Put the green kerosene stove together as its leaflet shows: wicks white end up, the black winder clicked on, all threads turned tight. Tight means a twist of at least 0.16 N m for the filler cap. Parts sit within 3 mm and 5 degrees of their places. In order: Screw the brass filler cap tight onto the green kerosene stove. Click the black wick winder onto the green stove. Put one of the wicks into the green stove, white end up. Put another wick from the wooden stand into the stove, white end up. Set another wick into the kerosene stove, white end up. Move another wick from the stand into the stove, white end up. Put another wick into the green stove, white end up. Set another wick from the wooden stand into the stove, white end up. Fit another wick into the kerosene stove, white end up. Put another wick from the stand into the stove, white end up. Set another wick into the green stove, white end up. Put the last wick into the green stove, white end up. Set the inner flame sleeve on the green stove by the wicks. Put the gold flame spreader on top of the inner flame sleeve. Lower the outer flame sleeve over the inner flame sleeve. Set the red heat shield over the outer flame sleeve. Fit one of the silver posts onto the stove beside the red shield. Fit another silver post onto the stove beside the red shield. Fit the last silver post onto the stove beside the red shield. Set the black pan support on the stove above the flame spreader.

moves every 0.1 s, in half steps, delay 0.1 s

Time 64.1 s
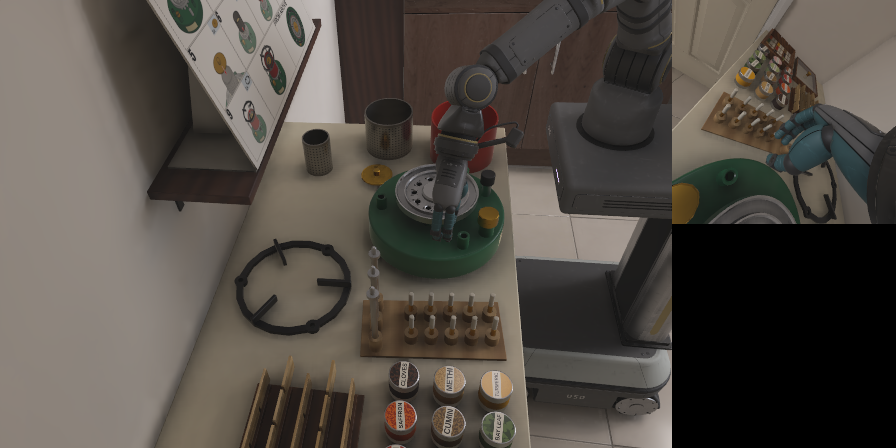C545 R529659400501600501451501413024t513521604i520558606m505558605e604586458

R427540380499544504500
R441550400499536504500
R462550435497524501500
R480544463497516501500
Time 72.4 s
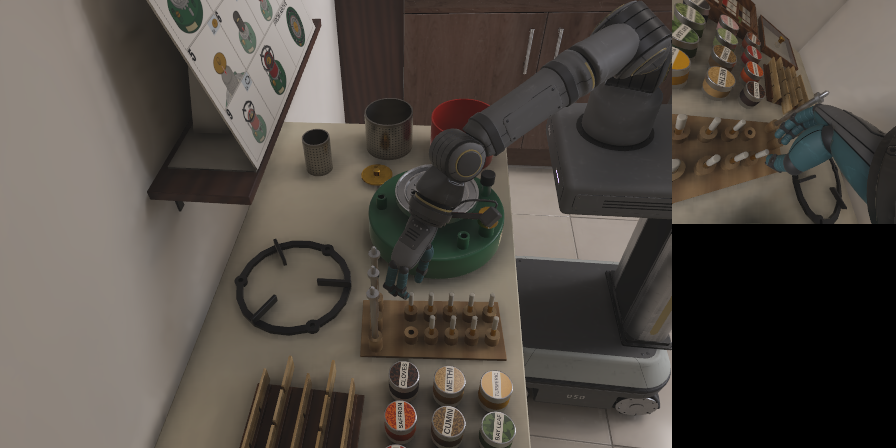C545 R514671385500600500425500434024t513521605i520558605m506558605e598604441

hold
R501518503t500503500i500498500m500497500
R501534503t500506500i500496500m500494500
R501544503500502500500
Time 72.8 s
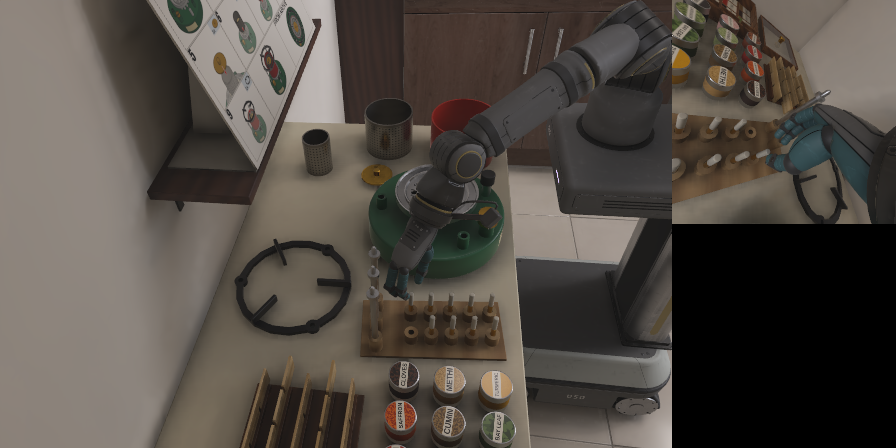C545 R514672385500600500425500434022t513522605i520557605m506557606e598604441

R501536503t500505500i500496500m500494500
R501522503t500504500i500496500m500494500
Rt500504500i500496500m500494500
Rt500504500i500496500m500494500
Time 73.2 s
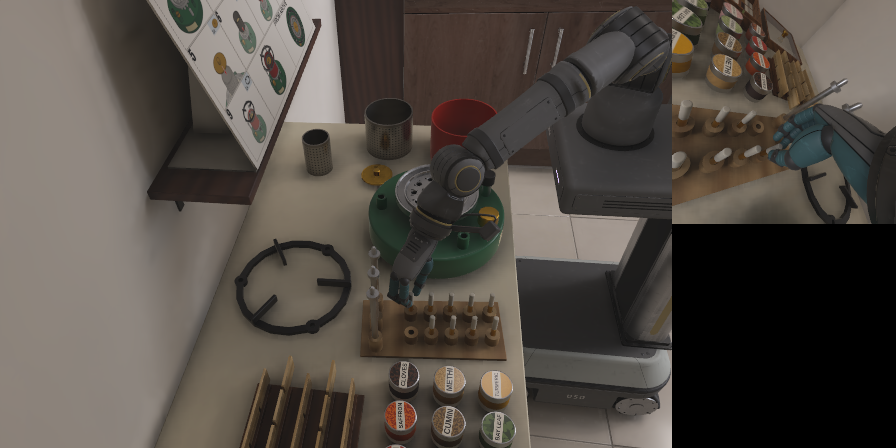C545 R514678385500600500424500435009t513528605i520552605m506549606e597606440

Rt500505500i500496500m500494499
Rt500505500i500495500
Rt500505500i500495500
Rt500503499i499499500
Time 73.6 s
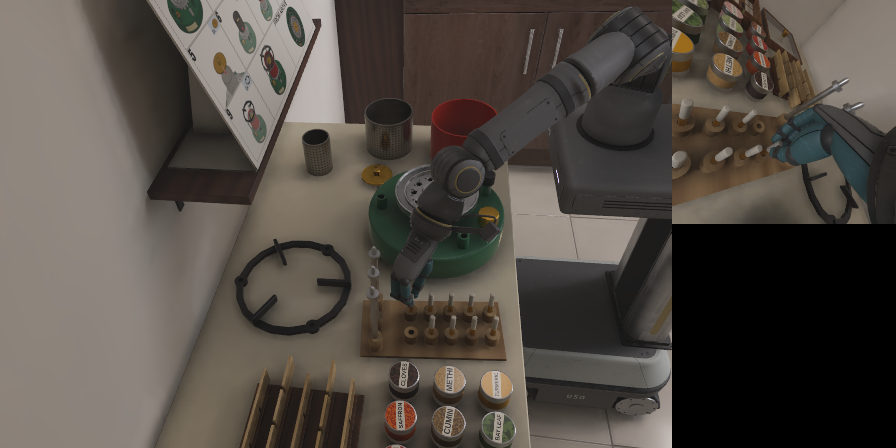C545 R514678385500600500424500435001t513532605i521548606m506543605e597606440

hold
Ri499499499
hold
hold
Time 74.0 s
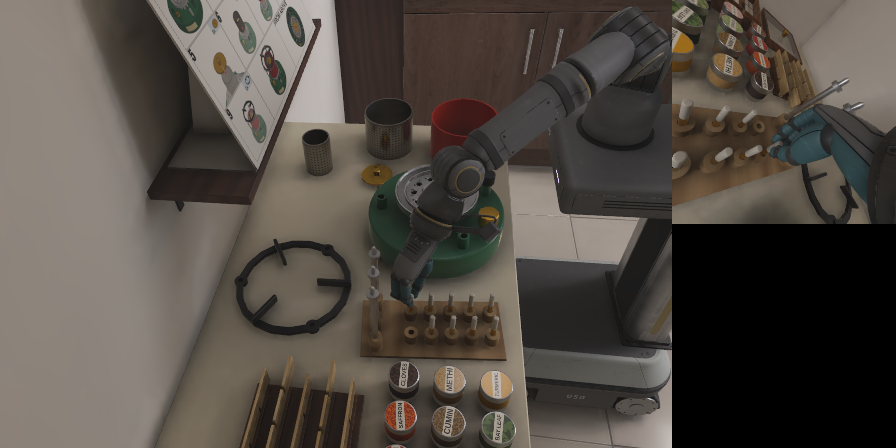C545 R514678385500600500424500435000t513533605i520548606m506543605e597606440

R499480502
R501458504
R505428515
R516406533500504500500e536450517
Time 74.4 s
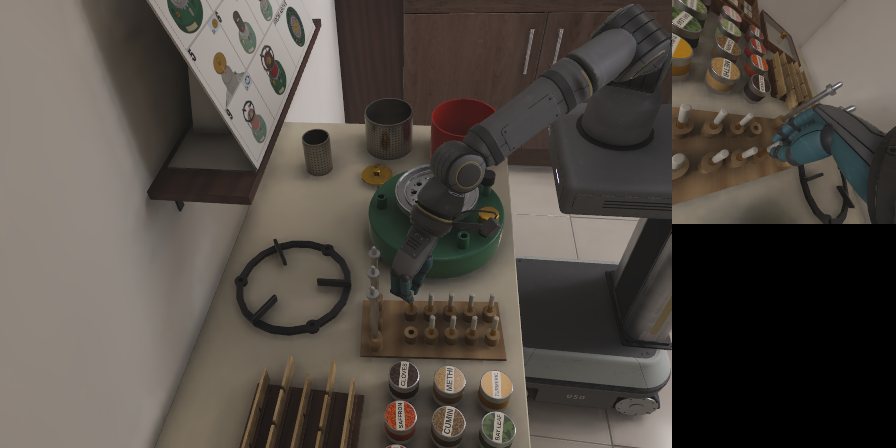C545 R514675385500600500424500434000t513533605i520548606m506543605e598605440

R529394566500506500500
R544392595500510500500
R554400620501512498500
R562410633501512498500
